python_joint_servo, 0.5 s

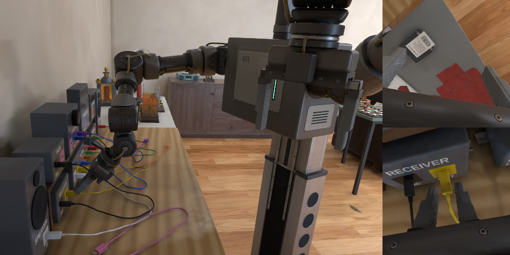R joints 86 14 -122 88 -61 -46 7, 645 -201 61, 63 -23 -74, -35 -94 -1, 25. L joints 152 50 -132 117 -83 36 165, 415 397 414, -1 0 -100, -34 94 0, 110. Torso joints 782. Base. Camera 768 669 534, -49 -82 -29, -86 50 6
right.servo_j([1.492, 0.247, -2.133, 1.532, -1.060, -0.796, 0.115])
right.gripper.move(0.025)
left.servo_j([2.656, 0.871, -2.312, 2.040, -1.456, 0.636, 2.874])
left.gripper.move(0.110)
torso.move(0.782)
base.move(0.000, 0.000, 0.000)

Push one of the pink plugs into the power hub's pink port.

right.servo_j([1.720, -0.018, -2.285, 1.952, -1.349, -0.689, 0.794])
right.gripper.move(0.040)
left.servo_j([2.657, 0.872, -2.312, 2.042, -1.457, 0.636, 2.874])
